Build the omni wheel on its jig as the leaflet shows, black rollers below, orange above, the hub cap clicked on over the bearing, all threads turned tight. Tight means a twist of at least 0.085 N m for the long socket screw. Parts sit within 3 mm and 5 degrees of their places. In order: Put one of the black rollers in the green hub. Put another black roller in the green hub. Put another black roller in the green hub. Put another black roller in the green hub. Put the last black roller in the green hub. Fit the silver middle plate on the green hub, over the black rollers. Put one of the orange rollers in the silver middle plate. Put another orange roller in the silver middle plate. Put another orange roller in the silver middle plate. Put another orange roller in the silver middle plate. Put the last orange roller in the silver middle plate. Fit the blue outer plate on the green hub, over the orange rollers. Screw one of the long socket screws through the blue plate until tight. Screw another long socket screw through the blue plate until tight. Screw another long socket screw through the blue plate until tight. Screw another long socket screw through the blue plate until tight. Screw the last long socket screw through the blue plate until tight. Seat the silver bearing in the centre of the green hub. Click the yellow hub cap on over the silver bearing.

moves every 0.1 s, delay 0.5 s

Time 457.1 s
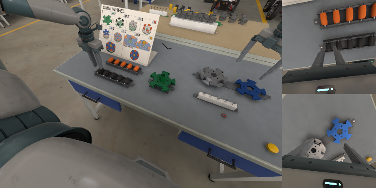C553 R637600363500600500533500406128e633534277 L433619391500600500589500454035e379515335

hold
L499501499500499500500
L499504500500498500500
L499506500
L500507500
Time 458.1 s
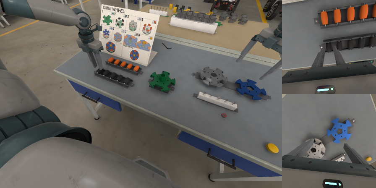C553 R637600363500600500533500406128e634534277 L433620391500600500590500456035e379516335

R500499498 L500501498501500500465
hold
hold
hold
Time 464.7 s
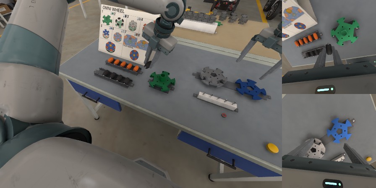C553 R636600363500600500533500406128e633533277 L508593365478596518575528440025e439514361

L498484501e499489496
L498488500
L499493500
hold
hold
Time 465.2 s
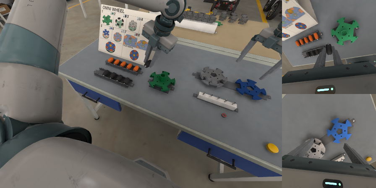C553 R636600363500600500533500406128e633533277 L508591365478596518575528440025e439513361

hold
L503499497e503509504
L505498497e505517507
L505498497e505517507
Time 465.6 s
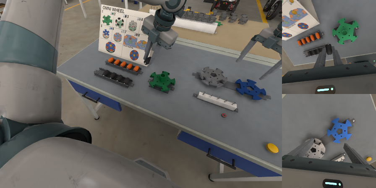C553 R636600363500600500533500406128e633534277 L508587365479596518575528440025e438510359

hold
hold
hold
L499497499
L499494499
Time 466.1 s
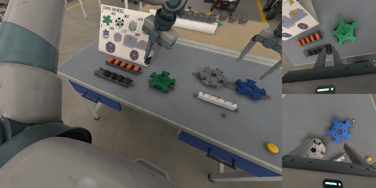C553 R636600363500600500533500406128e633534277 L509587365479596518575528440025e439512360

L498488500
L498484500e498488496
L498484500
L498487500
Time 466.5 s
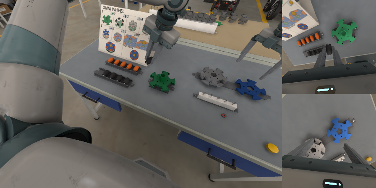C553 R636600363500600500533500406128e633534277 L509587365479596518575528440025e439514361

hold
hold
hold
hold
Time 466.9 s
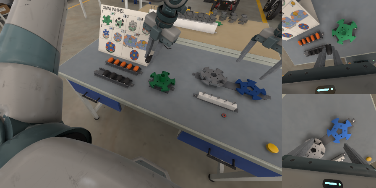C553 R636600363499600500533500406128e633534277 L509584365478596518575528440025e439512360

L500496498499500499500
L502492496498500497500e498492496
L507487490496500494500e495486493
L513486482493500490500e493482491
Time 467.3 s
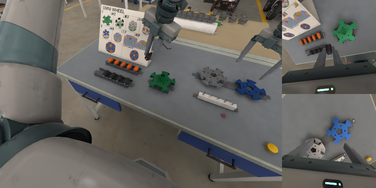C553 R636600363500600500533500406128e633534277 L509581365478596518575528440025e438510359

L520494472490500487500e491487493
L524507465487500484500e490495496
L523521467486500483500e487506501
L518528473487500483500e484511503
